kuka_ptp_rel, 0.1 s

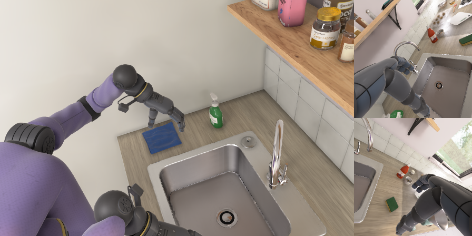R joints 107 3 -94 92 -111 86 -88, 463 67 387, 0 0 -100, 100 0 0, 83, tips 17 -11 104, 26 92 107, 7 92 107. L joints -7 63 42 129 71 -96 19, 341 460 375, 0 0 -100, -100 0 0, 83, tips 17 11 104, 26 -92 107, 7 -92 107. Torso joints 539. Camera 602 -216 1048, -23 71 -67, 97 19 -14

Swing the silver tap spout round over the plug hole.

R: PTP_REL {A1 -0.01, A2 -0.07, A3 -0.01, A4 -0.05, A5 0.04, A6 0.04, A7 -0.01}
L: PTP_REL {A1 0.03, A2 0.05, A3 0.06, A4 -0.06, A5 0.12, A6 -0.10, A7 0.00}
L: SET_thumb({thumb_x 0.0, thumb_y -1.0, thumb_z 0.0})
L: SET_index({index_x 0.0, index_y 1.0, index_z 0.0})
L: SET_middle({middle_x 0.0, middle_y 1.0, middle_z 0.0})
